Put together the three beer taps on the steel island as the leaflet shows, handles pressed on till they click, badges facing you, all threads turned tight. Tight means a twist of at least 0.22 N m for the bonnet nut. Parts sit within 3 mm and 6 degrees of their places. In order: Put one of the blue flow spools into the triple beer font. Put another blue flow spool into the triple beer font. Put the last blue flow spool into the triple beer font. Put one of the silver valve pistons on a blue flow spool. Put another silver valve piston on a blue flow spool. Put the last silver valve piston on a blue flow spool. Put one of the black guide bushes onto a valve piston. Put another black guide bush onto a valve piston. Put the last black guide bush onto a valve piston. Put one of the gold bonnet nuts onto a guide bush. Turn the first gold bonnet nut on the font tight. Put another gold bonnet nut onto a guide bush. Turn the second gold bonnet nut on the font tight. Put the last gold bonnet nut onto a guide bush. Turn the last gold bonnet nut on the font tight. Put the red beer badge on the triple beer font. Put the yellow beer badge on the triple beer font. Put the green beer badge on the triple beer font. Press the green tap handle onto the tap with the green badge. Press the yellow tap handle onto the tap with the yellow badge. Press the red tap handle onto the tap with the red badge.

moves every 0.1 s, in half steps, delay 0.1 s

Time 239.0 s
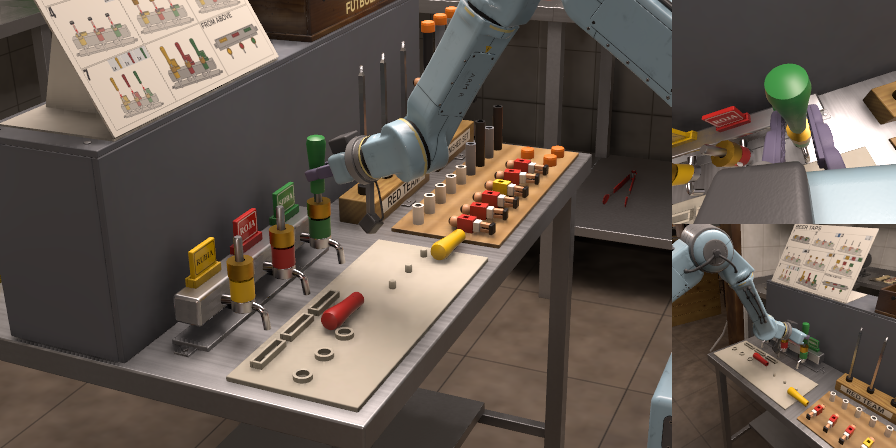C523 R489648639426539556560498580023e569562591

R502516498
R502508500
R500502500
R500500498
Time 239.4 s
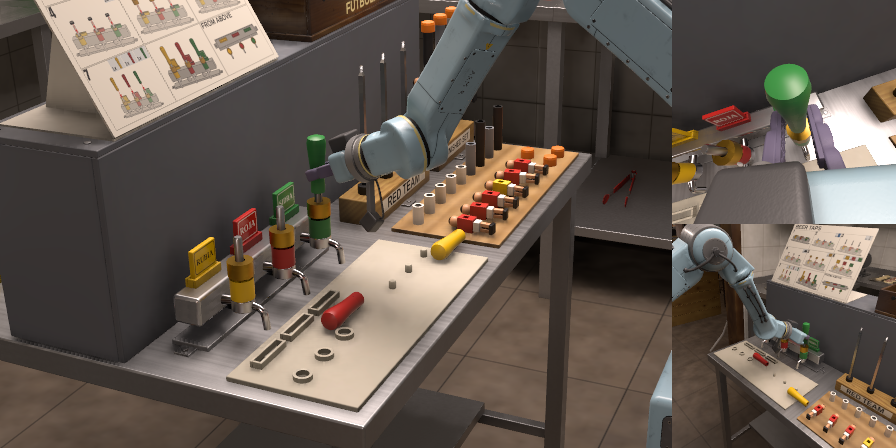C523 R489648639427541555560500580023e570561591

hold
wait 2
R500498498
R500496498
hold
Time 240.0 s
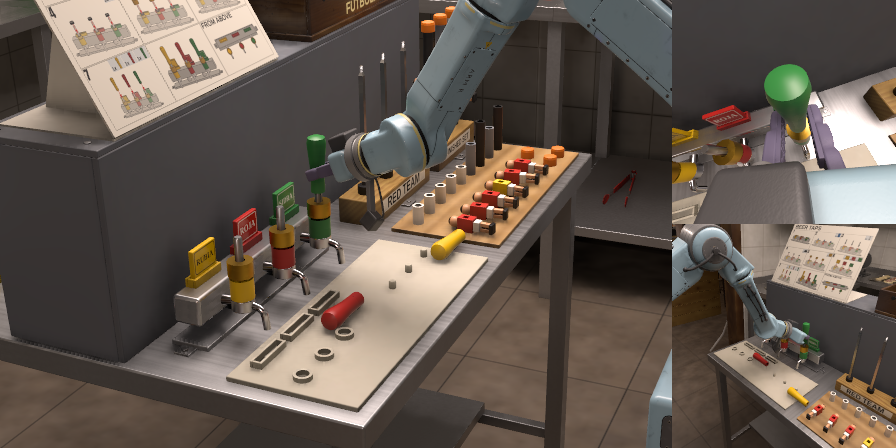C523 R489648639427542554560500580023e570560591

hold
R500500500
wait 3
R500500500500500500513
hold
